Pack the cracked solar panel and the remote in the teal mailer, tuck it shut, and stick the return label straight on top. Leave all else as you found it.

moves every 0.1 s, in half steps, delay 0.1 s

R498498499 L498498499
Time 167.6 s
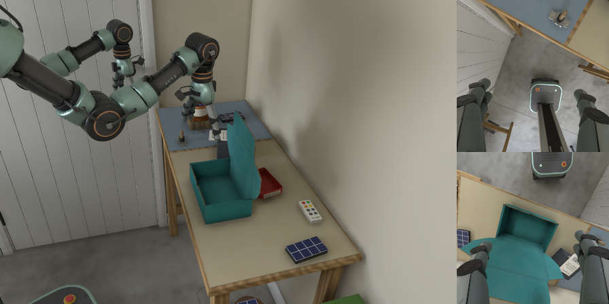C534 R483641488500600500435500576126t500425646i512574647m488574647e426608438 L409655563500600500565500424126t500575645i512426647m488426647e348615514

R507494494500494500500
R521486485500486500500
R543478473500476500500
R565468462500466500500
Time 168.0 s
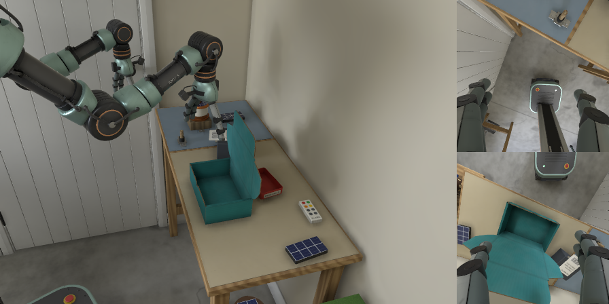C534 R487639486500600500430500571126t500425646i512574647m488574647e428607437 L408655563500600500565500424126t500575645i512426647m488426647e348615514

R575462455500458500500
R577460454500456500500
R577460454500458500500
R573458455500458500500
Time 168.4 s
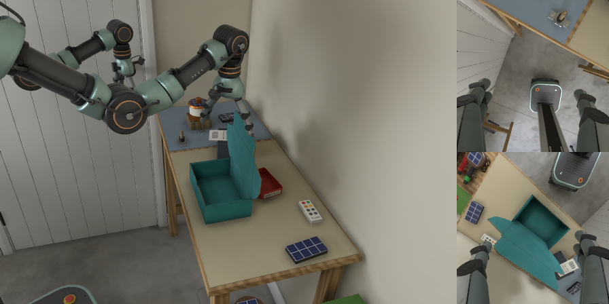C534 R504631477499600500411500546126t500425646i512574647m488574647e441600432 L409655563500600500565500424126t500575645i512426647m488426647e348615514

R573456455500456500500
R572456458501458498500
R559464465501466498500
R539474474500476498500
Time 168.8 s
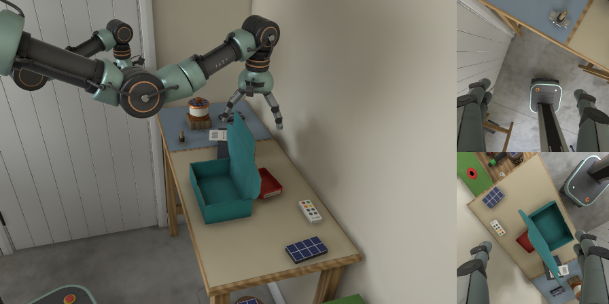C534 R520623467500600500401500516126t500425646i512574647m488574647e453587429 L409655563500600500565500424126t500575645i512426647m488426647e348615514

R519484487500488498500
hold
hold
R496498499500500500500
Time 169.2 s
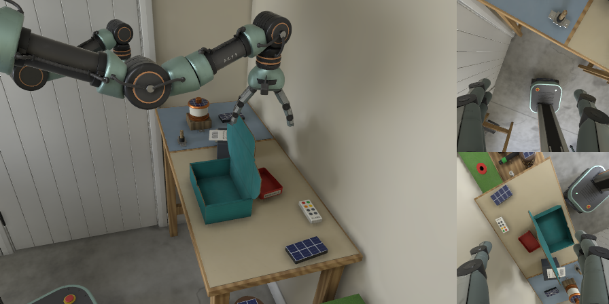C534 R525620465500600500400500508126t500425646i512574647m488574647e456582428 L409655563500600500565500424126t500575645i512426647m488426647e348615514

hold
Rt500501500i500499500m500499500
R497498488500506500500t500505500i500495500m500495500
R499500471501516498500
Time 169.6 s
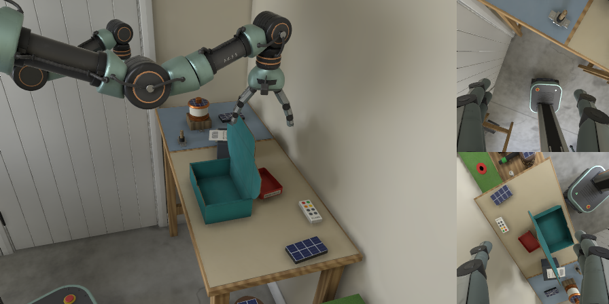C534 R525620465500600500400500509126t500426646i512573647m488573647e456582428 L409655563500600500565500424126t500575645i512426647m488426647e348615514

R501502444501528498500t500504500i500496500m500496500
R503504419502542500500t500503500i500499500m500499500
R503502404504550499500t500509503i500493502m500493502
R500500399503550497500t500502500i500498500m500498500
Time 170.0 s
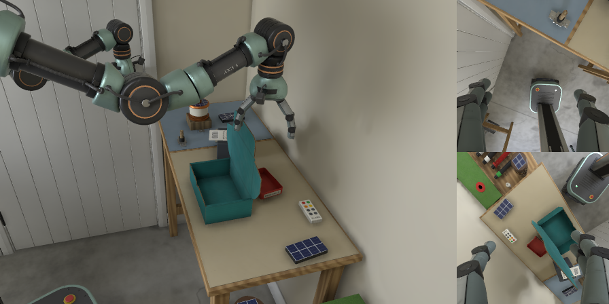C534 R526621451501600501406501533119t500432646i512568647m488568647e457586419 L409655563500600500565500424126t500575645i512426647m488426647e348615514

R496496400503548497500t500507501i500493501m500493501
R493492403503546495500t500518502i500486502m500486502
R492490416503540495500t500502500i500499500m500499500
R493492444501528498500t500491498i500507498m500507498
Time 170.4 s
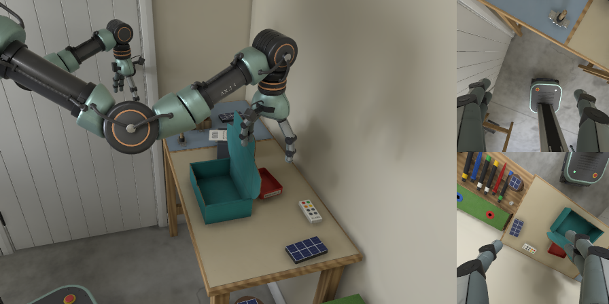C534 R526621430505600503423502564094t500445648i512557649m488557649e456591398 L409655563500600500565500424126t500575645i512426647m488426647e348615514

R494494468500516500500t500487497
hold
hold
R497498503
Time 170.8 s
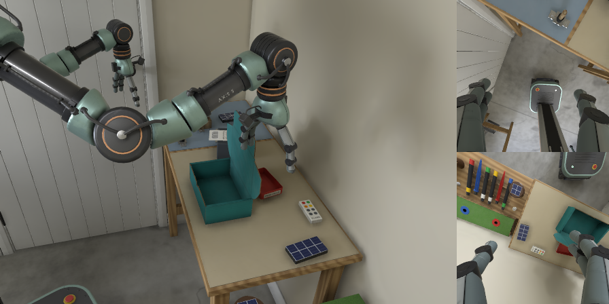C534 R526620424506600503430502572115t500433646i512566647m488566647e455590389 L409655563500600500565500424126t500575645i512426647m488426647e348615514

hold
hold
hold
R493496498
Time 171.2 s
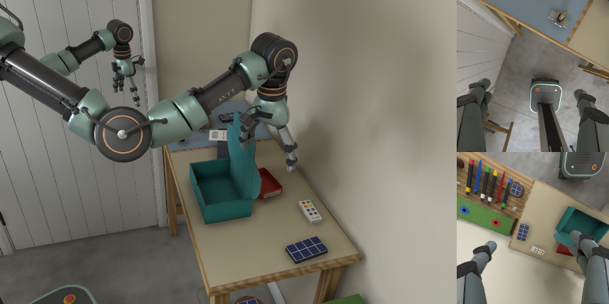C534 R526620424506600503430502572116t500433646i512566647m488566647e455590389 L409655563500600500565500424126t500575645i512426647m488426647e348615514

R491494498
hold
hold
hold
R498500500 L498500500
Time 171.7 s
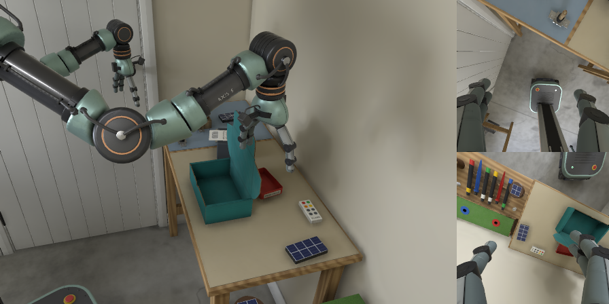C534 R525620424506600502430502572116t500433646i512566647m488566647e455590389 L409655563500600500565500424126t500575645i512426647m488426647e348615514

R498510500e501512504 L498510500e502510501
R496524501e501528504 L496526499e502526501
R496538499e500540502 L496540499e500538502
R496548501e499544502 L498548500e500542502
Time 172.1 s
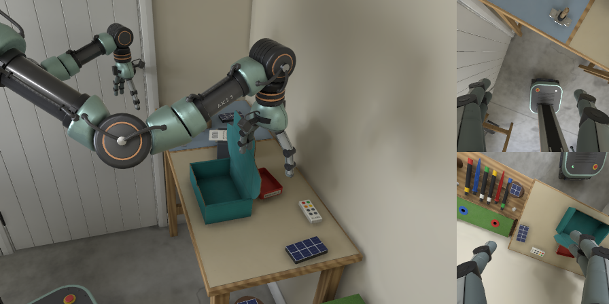C534 R525624424506600503430502572116t500433646i512566647m488566647e455593389 L409659563500600500565500424126t500575645i512426647m488426647e348618514

R496546501e499544502 L498548500e500540502
R496538501e501540504 L496540501e500538502
R496536499e501540504 L496538501e500538502
R496536499e501540504 L496538499e502540501
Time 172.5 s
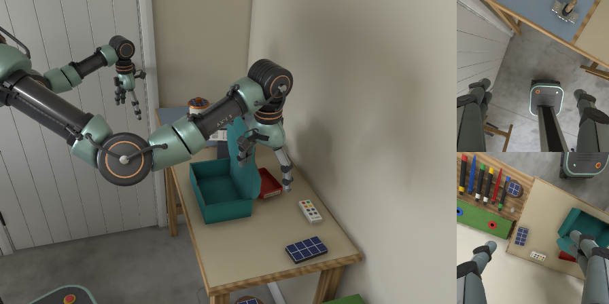C534 R525635424506600503430502572116t500433646i512566647m488566647e455602389 L409669563500600500565500424126t500575645i512426647m488426647e348627514

R496538499e501540504 L498538499e502540501
R496536501e501540504 L498538500e502538501
R496536501e501540504 L498536500e503538503
R496528501e503538505 L496528501e503538503
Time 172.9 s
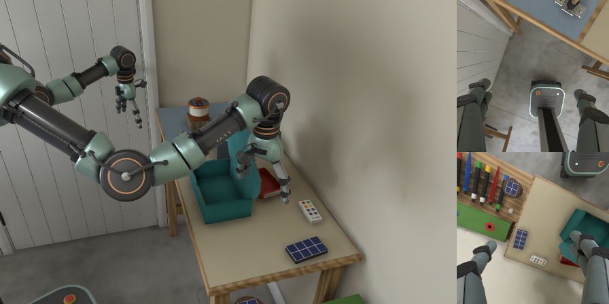C534 R525644424506600503430502572116t500433646i512566647m488566647e455611389 L409678563500600500565500424126t500575645i512426647m488426647e348636514

R498512500e505524505 L496512501e505526503
hold
R496496499 L498498499
L498500499
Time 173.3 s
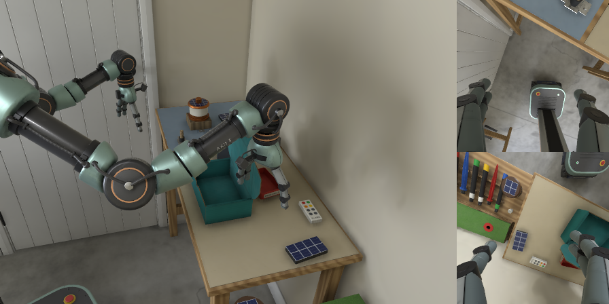C534 R525647424506600503430502572116t500433646i512566647m488566647e455617389 L409681563500600500565500424126t500575645i512426647m488426647e349642514

hold
hold
B503496503
B511488510
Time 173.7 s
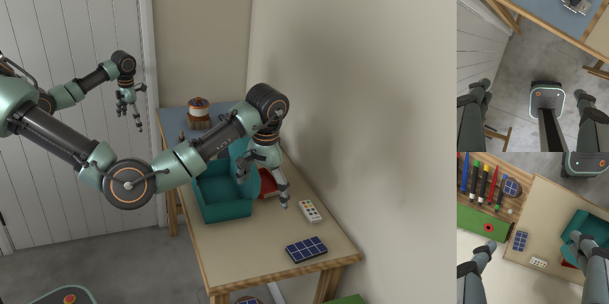C534 R525647424506600502430502572116t500433646i512566647m488566647e455617389 L409681563500600500565500424126t500575645i512426647m488426647e349642514

B520478519
B530468528
B536461533
B540457536
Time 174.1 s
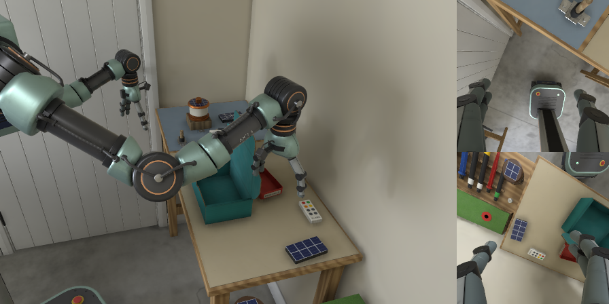C534 R539646435506600503426502567116t500433646i512566647m488566647e469617394 L414681566500600500570500428126t500575645i512426647m488426647e356642513

B541456538
B539459537
B534464532
B528470526
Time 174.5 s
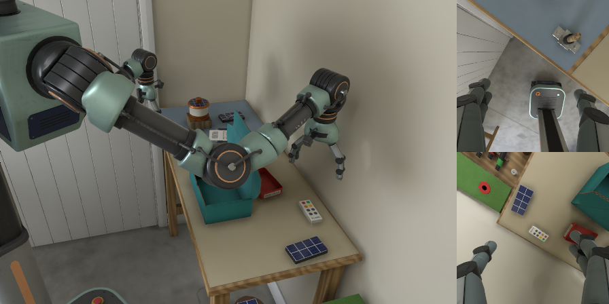C534 R565647455505600503419502558116t500433646i512566647m488566647e499617407 L426681571500600500577500437126t500575645i512426647m488426647e373642512

B519479519
B510489510
hold
hold
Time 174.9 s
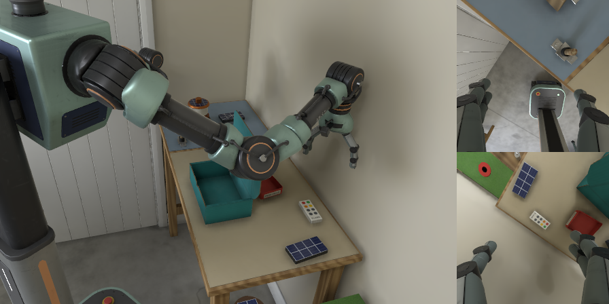C534 R575647465505600504416502554116t500433646i512566647m488566647e514617415 L430682574500600500580500440126t500575645i512426647m488426647e381642513

hold
hold
hold
hold
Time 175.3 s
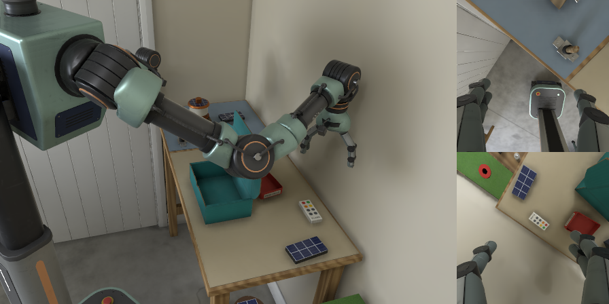C534 R573646464505600504416502554116t500433646i512566647m488566647e513617415 L429681574500600500580500440126t500575645i512426647m488426647e381642513

hold
hold
hold
R494500499500502500500 L496498499
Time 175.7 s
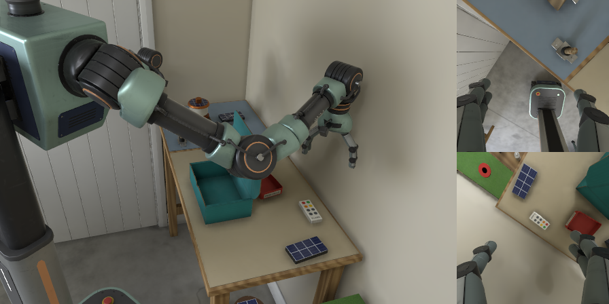C534 R574647464505600504416502554116t500433646i512566647m488566647e513617415 L429681574500600500580500440126t500575645i512426647m488426647e382642513

R495520505502512500500
R494546510501524498500
R491574515503538497500
R489594521503548497500
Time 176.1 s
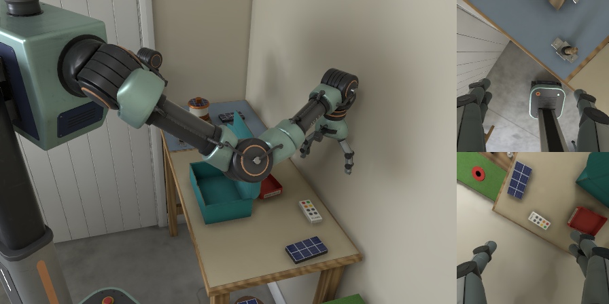C534 R573654466506600504424502565116t500433646i512566647m488566647e512619415 L429681574500600500580500440126t500575645i512426647m488426647e382642513

R485602522503554497500
R487602522505554495500
R490600519505548495500
R492596518503542497500
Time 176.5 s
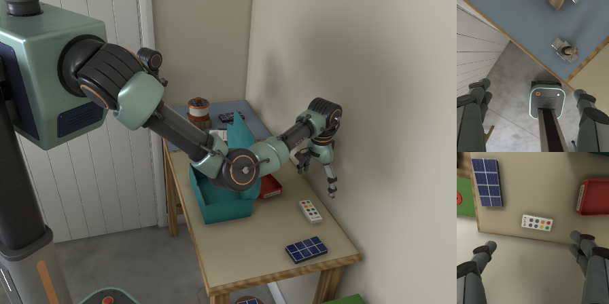C534 R571677471510599504455501589116t500433646i512566647m488566647e505627417 L429681574500600500580500440126t500575645i512426647m488426647e382642513

R497588513503528497500
R502574508501514498500
R500554502
R500532500
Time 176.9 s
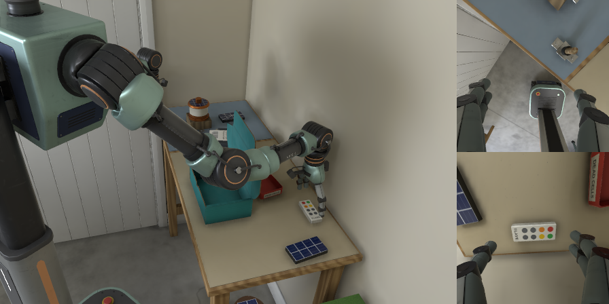C534 R571696473511599503472500596116t500433646i512566647m488566647e501631423 L429681574500600500580500440126t500575645i512426647m488426647e382642513

R500512498
hold
R498498499
hold
hold
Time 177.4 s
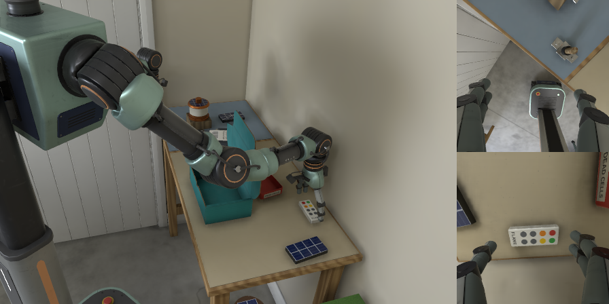C534 R572699473512599503472500596116t500433646i512566647m488566647e500631425 L429681574500600500580500440126t500575645i512426647m488426647e382642513

hold
hold
R498496500
hold
R498496500
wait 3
R496510499
R498522499502498500500
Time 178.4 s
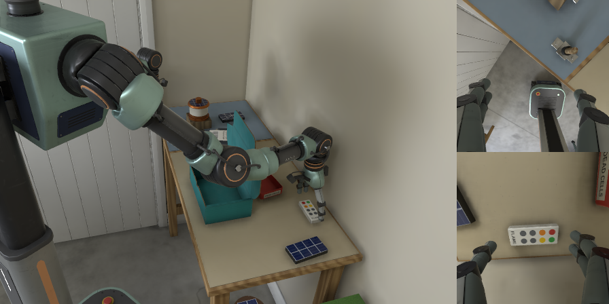C534 R572699474512599503472500596116t500433646i512566647m488566647e501631425 L429681574500600500580500440126t500575645i512426647m488426647e382642513

R500526500
R500526500
R498518500
R498508500
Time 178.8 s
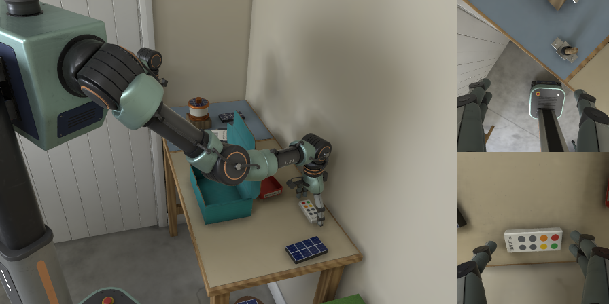C534 R572705474512599504471500596116t500433646i512566647m488566647e500630427 L429681574500600500580500440126t500575645i512426647m488426647e382642513

R498502499
hold
hold
hold
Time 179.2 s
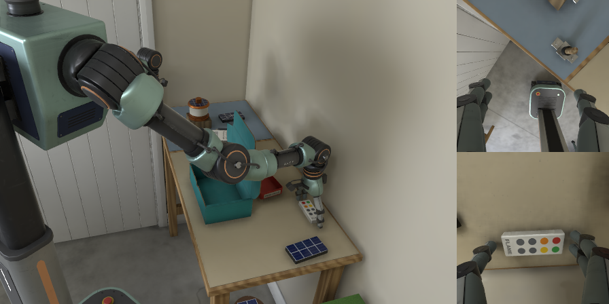C534 R572706474512599504471500596116t500433646i512566647m488566647e500630428 L429681574500600500580500440126t500575645i512426647m488426647e382642513

R500498500t500506500i500496500m500496500
Ri500495500m500495500
Rt500505500i500495500m500495500
R498496499i500495500m500495500
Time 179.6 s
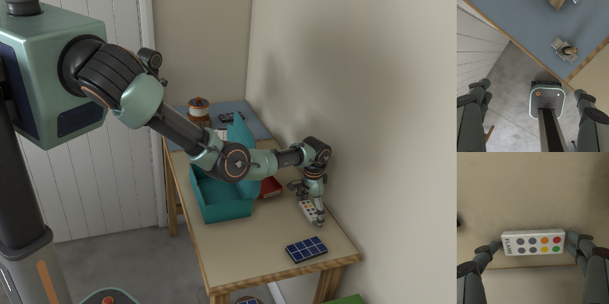C534 R573707474512599504471500596107t500438646i512562647m488562647e501630429 L429681574500600500580500440126t500575645i512426647m488426647e382642513

Rt500501500i500495500m500495500
Rt500501500i500495500m500495500
Rt500503500i500495500m500495500
Rt500503500i500495500m500495500
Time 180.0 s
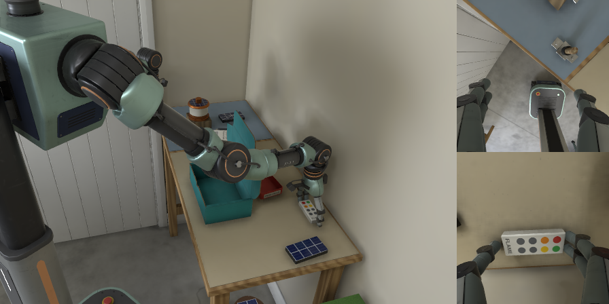C534 R573707474512599504471500596099t500440646i512556647m488556647e501630429 L429681574500600500580500440126t500575645i512426647m488426647e382642513

Rt500504500i500495500m500495500
Rt500504500i500495500m500495500
Rt500499500i500499500m500499500
R496490499t500506501i500495501m500495501
R496476499t500514501i500490501m500490501
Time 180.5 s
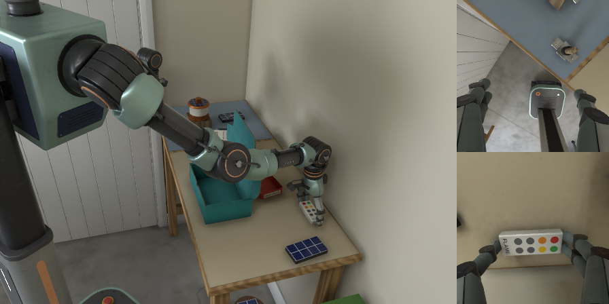C534 R573707474512599504471500596093t500442646i512552646m488552646e501630429 L429681574500600500580500440126t500575645i512426647m488426647e382642513

R496460499t500519500i500487500m500487500
R495440497i500487500m500487500
R491430490t500519500i500485500m500485500
R473444465496496501500
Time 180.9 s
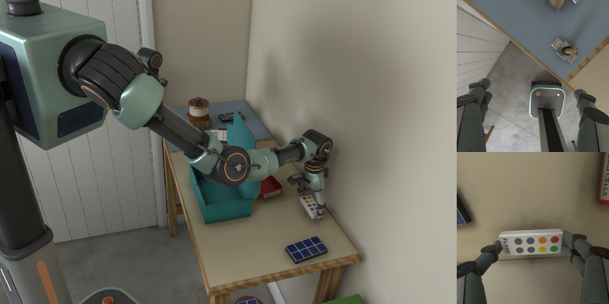C534 R573699474512599504471500596090t500445646i512551647m488551647e501631425 L429681574500600500580500440126t500575645i512426647m488426647e382642513

R455462441494492499500
R442474422491490498500
R436482415491490498500
R433486411492490500500
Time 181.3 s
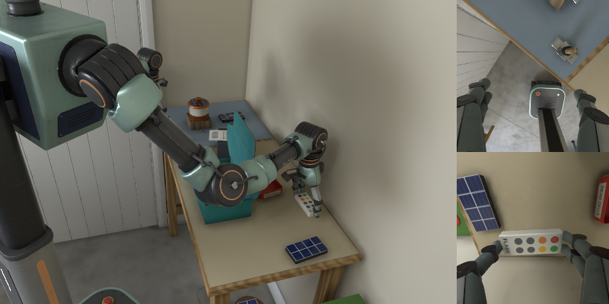C534 R564690462513599500466504594090t500445646i512551647m488551647e498634408 L429681574500600500580500440126t500575645i512426647m488426647e382642513

R434486413492488500500
R434486417492488500500
R436486425494490499500
R439486437494492499500
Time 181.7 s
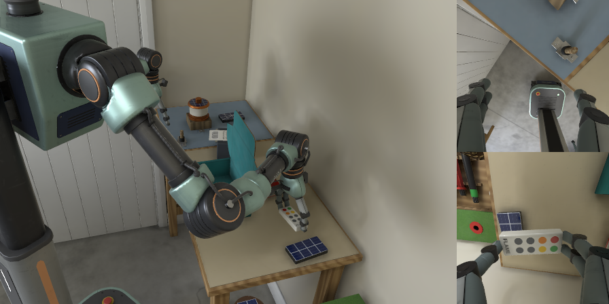C534 R550687444514599495459510590090t500445646i512551647m488551647e496627381 L429681574500600500580500440126t500575645i512426647m488426647e382642513

R441486453494494501500
R441488469496496501500
R445488485498498500500
R447488501
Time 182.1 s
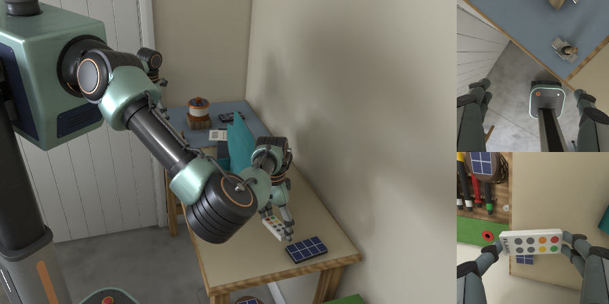C534 R537685433516598492454514588090t500445646i512551647m488551647e500608365 L429681574500600500580500440126t500575645i512426647m488426647e382642513

R450490514
R452492530502502501500
R454490546502504501500
R456492562504506501500
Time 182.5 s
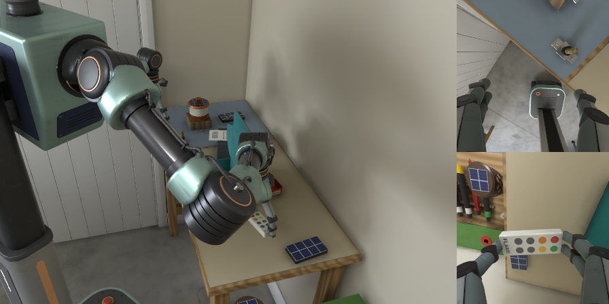C534 R527683436515599492454514588090t500445646i512551647m488551647e498611364 L429681574500600500580500440126t500575645i512426647m488426647e382642513

R458494574506508501500
R461494586506508501500
R463494593506510501500
R462494598507510502500
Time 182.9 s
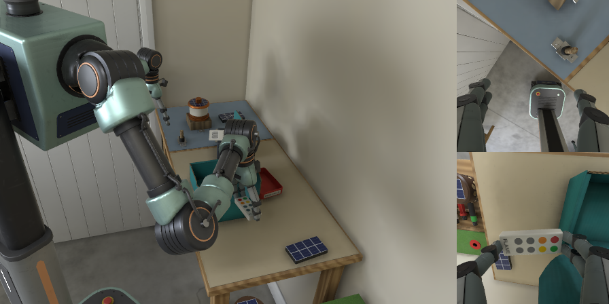C534 R518682452514599496459510591090t500445646i512551647m488551647e481638381 L429681574500600500580500440126t500575645i512426647m488426647e382642513

R459494601509510502500
R459494601509510502500
R462494598508510500500
R470496579506508501500
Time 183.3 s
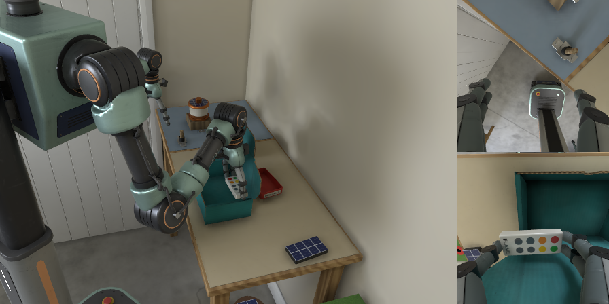C534 R510681474511599500466504594090t500445646i512551647m488551647e463652411 L429681574500600500580500440126t500575645i512426647m488426647e382642513

R478496555504506501500
R488498528
hold
R497498497502500500500
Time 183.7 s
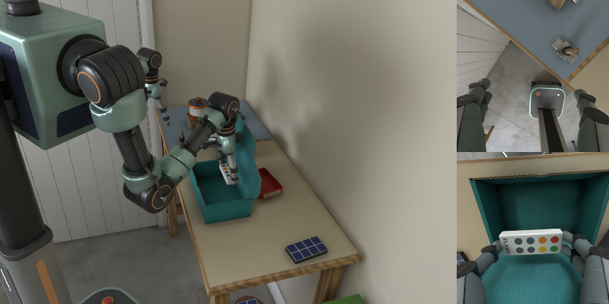C534 R505680487511599503470501595090t500445646i512551647m488551647e454652426 L429681574500600500580500440126t500575645i512426647m488426647e382642513

hold
R500500498
R501508498
R501518498
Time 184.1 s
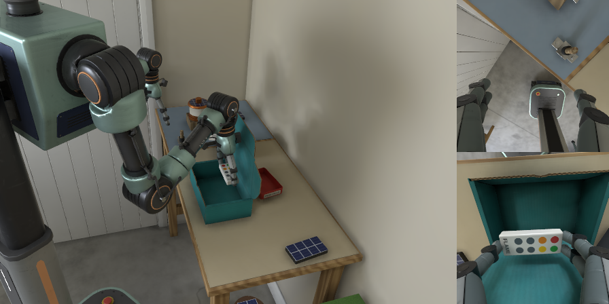C534 R505681487511599504470500595090t500445646i512551647m488551647e454652426 L429681574500600500580500440126t500575645i512426647m488426647e382642513

R501534498501500498500
R503548497
R506558499
R506562501
